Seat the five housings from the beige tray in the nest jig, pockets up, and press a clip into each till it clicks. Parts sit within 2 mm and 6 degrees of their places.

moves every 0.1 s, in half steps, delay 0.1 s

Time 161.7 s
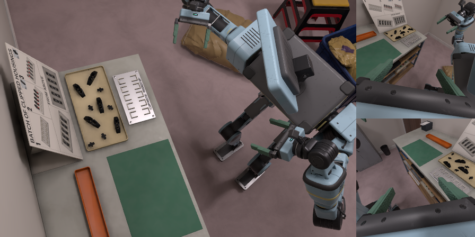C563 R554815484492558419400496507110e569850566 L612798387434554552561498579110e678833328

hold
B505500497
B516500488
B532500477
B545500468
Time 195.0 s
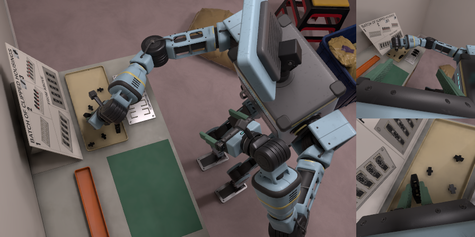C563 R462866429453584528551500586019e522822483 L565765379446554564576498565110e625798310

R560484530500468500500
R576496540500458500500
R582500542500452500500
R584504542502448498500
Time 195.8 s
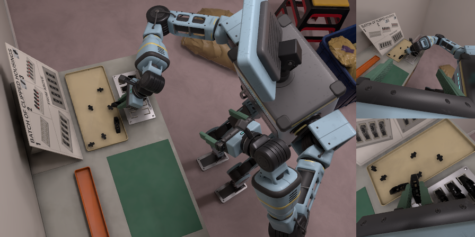C563 R492863443445584496493500600019e527823521 L565765379446554564576498565110e625798310

R566520532500464498500
R540530518500476500500
R516536506500488500500
R504524500
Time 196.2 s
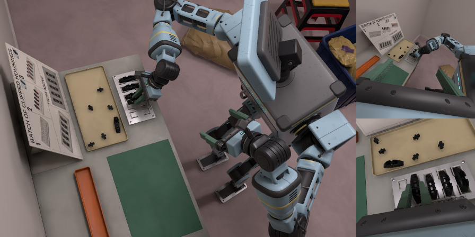C563 R506869449449584482466500594019e534821536 L565765379446554564576498565110e625798310

R500510500
hold
hold
R500506500
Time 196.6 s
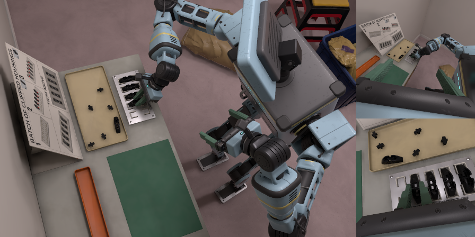C563 R506871449449584481466500594019e534822536 L565765379446554564576498565110e625798310

R498512500
R498516500
R500514500
R502512500
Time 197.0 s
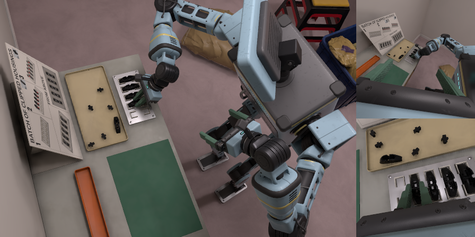C563 R506873449449584481466500594020e534823536 L565765379446554564576498565110e625798310

R500508500
R500504500
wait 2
R500504500500500500511
R500498500
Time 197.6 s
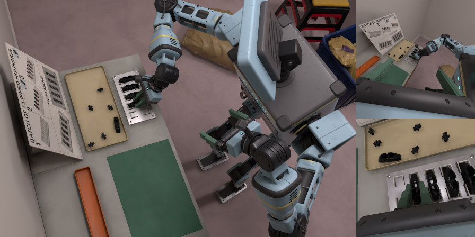C563 R506874449449584481466500594019e534823536 L565765379446554564576498565110e625798310

R500480500
R498458498500496500500
R494452490500478500500
R488456482500460500500
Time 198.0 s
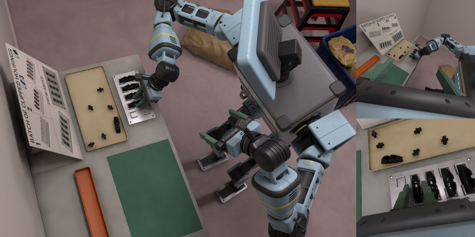C563 R506870449449584481465500594031e534822536 L565765379446554564576498565110e625798310

R480470474500452498500
R474484468500448498505e500480508
R474492466500448500500e496484498
R476496468502448500500
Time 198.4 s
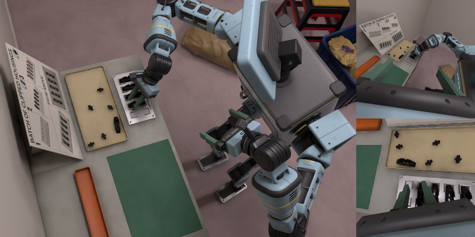C563 R501863443461585463432500573035e534816539 L565765379446554564576498565110e625798310

R478500470502448500500
R478500470500448500500
R476500472500448500500
R476502472500448500500
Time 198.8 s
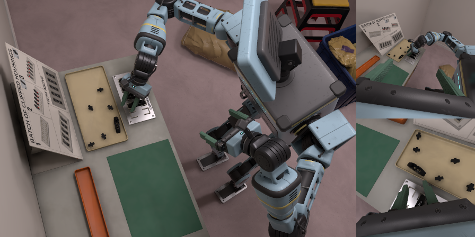C563 R497863437475585454411500547036e532816536 L565765379446554564576498565110e625798310

R478502470500448500500
R478502470500448500500
R474506470502446500500
R474512472502450502500
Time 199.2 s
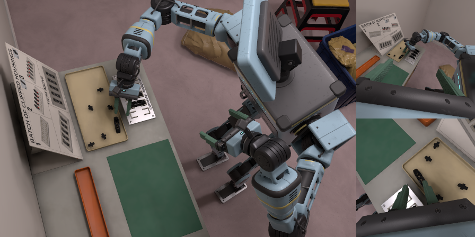C563 R492864431495585448400500510036e528818528 L565765379446554564576498565110e625798310

R482524480500462502500
R492530490500474500500
R498522498
hold
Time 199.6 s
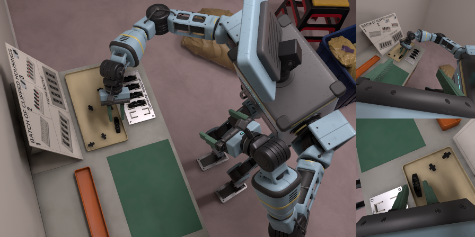C563 R488869426511586450402501479036e525821517 L565765379446554564576498565110e625798310

R500500500500500502500
hold
R500502500500500500497
R500510500
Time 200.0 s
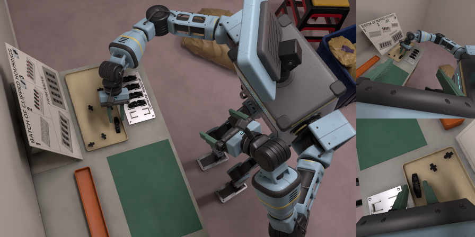C563 R488869426511586450402500479036e525821517 L565765379446554564576498565110e625798310

R502520500
R502522500
R500520498
R500512498e498498498
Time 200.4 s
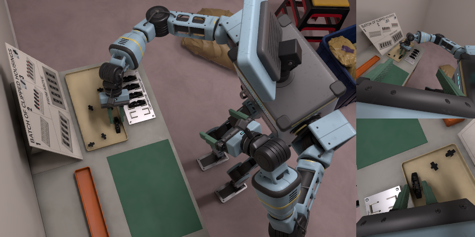C563 R488873426511586450402500479033e525823517 L565765379446554564576498565110e625798310

R500506500
hold
hold
R500502500500500500479
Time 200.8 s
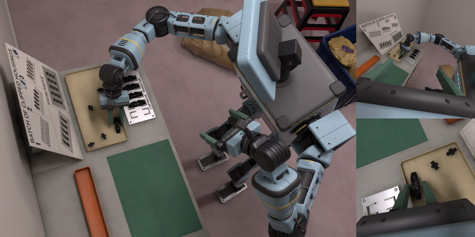C563 R488874426511586450402500479033e525822517 L565765379446554564576498565110e625798310

hold
hold
R500500500
R500498500
R500492500
